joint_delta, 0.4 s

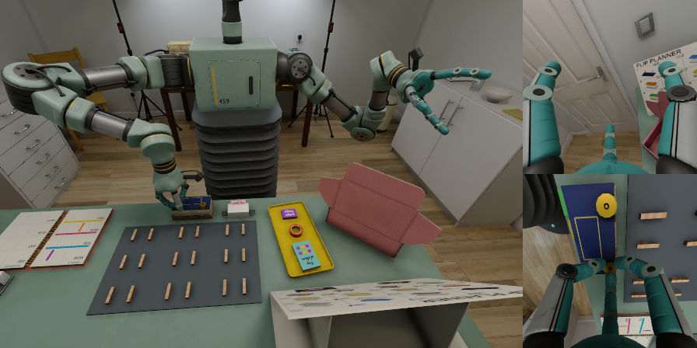R joints 104 45 -126 132 101 -76 143, 361 -213 60, 0 0 -100, 81 -59 0, 15, tips 0 -16 147, 15 7 146, -12 9 146. L joints 12 48 43 141 76 -97 143, 438 488 394, 98 17 -7, 17 -98 7, 142, tips 0 82 147, 71 -41 147, -71 -41 147. Torso joints 352. Base. Camera 914 -15 627, -76 10 -64, 12 99 1

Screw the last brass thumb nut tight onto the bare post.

R507495490500494510640485t500516492i478497489m513481489 B500500500
